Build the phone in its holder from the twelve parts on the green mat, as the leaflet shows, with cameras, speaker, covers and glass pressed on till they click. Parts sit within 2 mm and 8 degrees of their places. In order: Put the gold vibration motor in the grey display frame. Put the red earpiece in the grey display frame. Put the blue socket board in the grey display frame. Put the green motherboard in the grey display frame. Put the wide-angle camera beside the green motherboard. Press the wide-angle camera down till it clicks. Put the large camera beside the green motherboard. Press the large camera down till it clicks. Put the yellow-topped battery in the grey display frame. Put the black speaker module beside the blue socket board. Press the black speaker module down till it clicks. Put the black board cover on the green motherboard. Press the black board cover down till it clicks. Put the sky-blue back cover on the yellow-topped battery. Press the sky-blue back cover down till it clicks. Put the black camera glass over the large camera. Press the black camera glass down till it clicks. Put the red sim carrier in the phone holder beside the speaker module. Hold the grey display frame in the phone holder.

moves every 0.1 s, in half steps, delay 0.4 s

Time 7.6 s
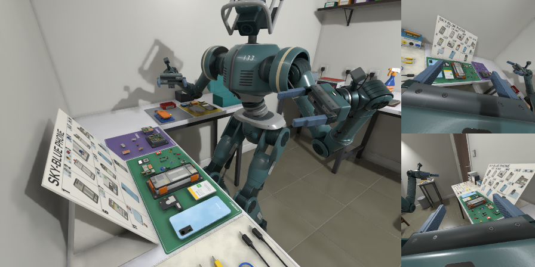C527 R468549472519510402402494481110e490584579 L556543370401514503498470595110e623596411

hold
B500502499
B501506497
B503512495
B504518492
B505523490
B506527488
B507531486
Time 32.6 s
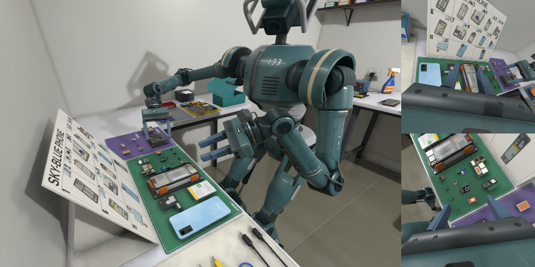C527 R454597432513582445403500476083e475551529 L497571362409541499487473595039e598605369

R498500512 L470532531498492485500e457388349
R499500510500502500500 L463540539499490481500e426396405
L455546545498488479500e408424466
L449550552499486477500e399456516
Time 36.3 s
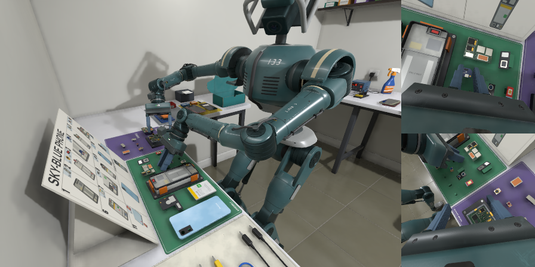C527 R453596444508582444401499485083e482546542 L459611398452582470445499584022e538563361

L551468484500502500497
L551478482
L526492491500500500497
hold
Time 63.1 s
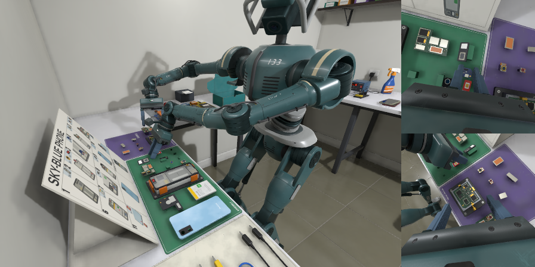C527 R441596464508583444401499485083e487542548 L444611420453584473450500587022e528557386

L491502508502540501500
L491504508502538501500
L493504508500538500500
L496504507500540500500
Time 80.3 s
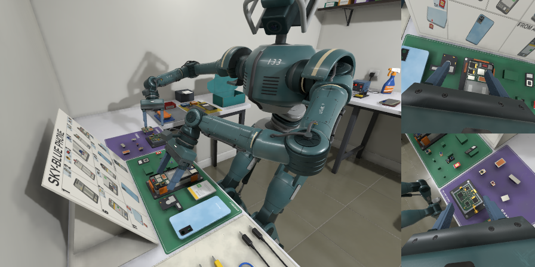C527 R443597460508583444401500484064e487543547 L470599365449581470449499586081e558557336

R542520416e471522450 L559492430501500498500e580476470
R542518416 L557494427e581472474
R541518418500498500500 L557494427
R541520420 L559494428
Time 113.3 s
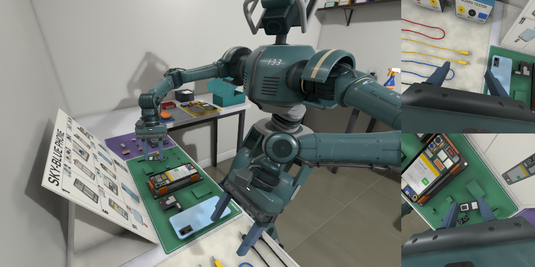C527 R455605402500595469400499497045e466545493 L512594315451582471449499586081e613543320

R564500473488554507500
R560500474487552509500
R555502477487550509500e519522429
R548502481489548509500
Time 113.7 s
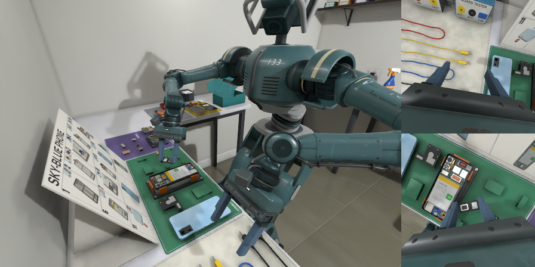C527 R470603396484591461407499536045e466547491 L512594315451582471449499586081e613543320

R536502486491540508500
R524504490494532507500
R511504497496522505500
R504504499499512504500
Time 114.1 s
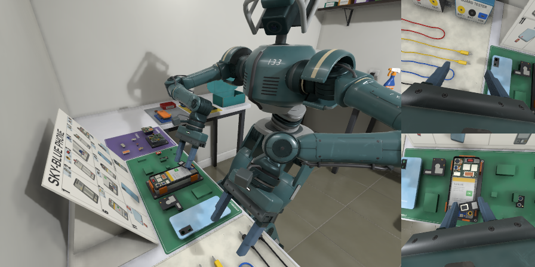C527 R483603390464585462427499568045e469553477 L512594315451582471449499586081e613543320

hold
hold
R500500500500500500500
hold
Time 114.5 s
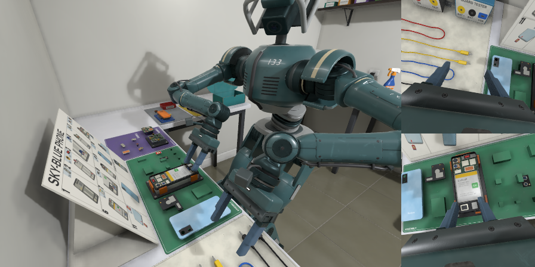C527 R489604388451581469446500584045e474556467 L512594315451582471449499586081e613543320

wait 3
R498502499
R498504499
R500504500500502500500
hold
hold
R500502500500500500505
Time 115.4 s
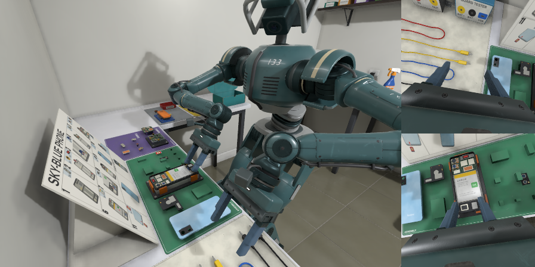C527 R489604388449581470448499585045e474557466 L512594315451582471449499586081e613543320

hold
R500500500
hold
hold
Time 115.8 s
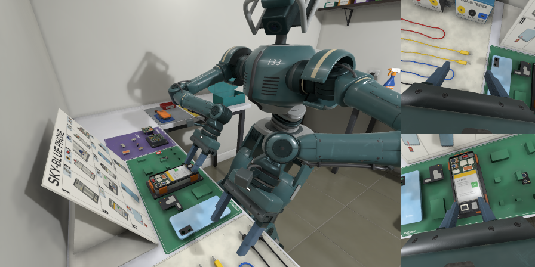C527 R489605388449581470449499586045e474557466 L512594315451582471449499586081e613543320

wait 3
R500496500
R500494500
hold
R498498499
R498500499500500500460
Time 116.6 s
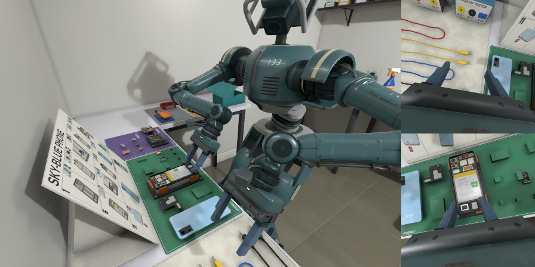C527 R489605388449581470448499586050e474557466 L512594315451582471449499586081e613543320

R500500500500500500460
R500500500500500500460
R500500500500500500461
hold
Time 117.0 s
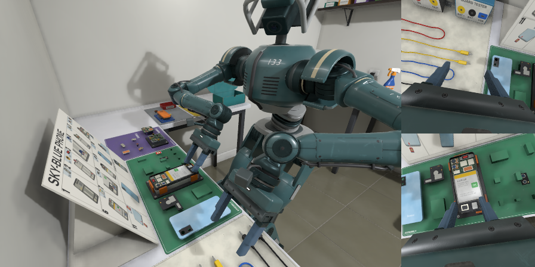C527 R489604388449581470448499586050e474557466 L512594315451582471449499586081e613543320

hold
hold
hold
hold
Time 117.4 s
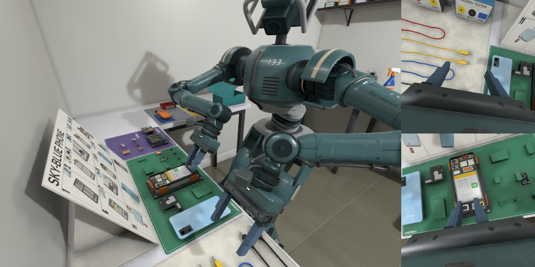C527 R489604388449581470448499586021e474557466 L512594315451582471449499586081e613543320

R500506500
R500512500
R500516500
R500522500
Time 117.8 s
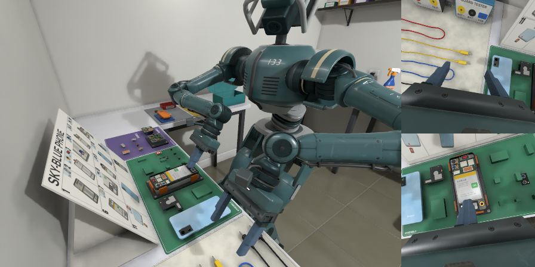C527 R488604388449581470449499586000e474557466 L512594315451582471449499586081e613543320

R499530502
R499534502
R499538502
R499538502504500495500
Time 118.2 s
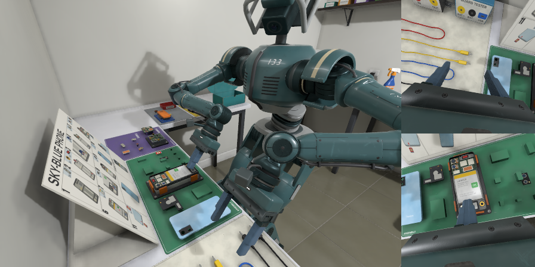C527 R488605388448580470449499586000e474557466 L512594315450582471449499586081e613543320

hold
R499536502
R499528502
R499520502
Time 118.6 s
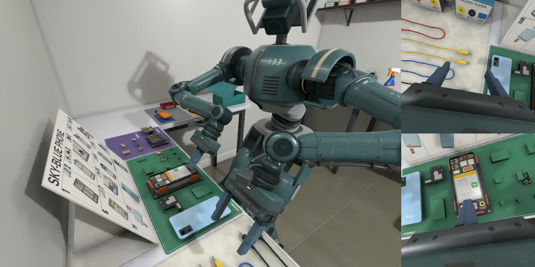C527 R489605388447579469449500586000e475558466 L512594315450582471449499586081e613543320

R499512502
R499506502
hold
hold
hold
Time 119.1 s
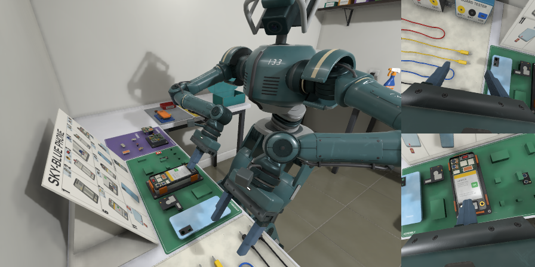C527 R489605388448579469449500586000e474558466 L512594315450582471449499586081e613543320

hold
hold
R500498500
R500492500500498500540
R499490498500492500540
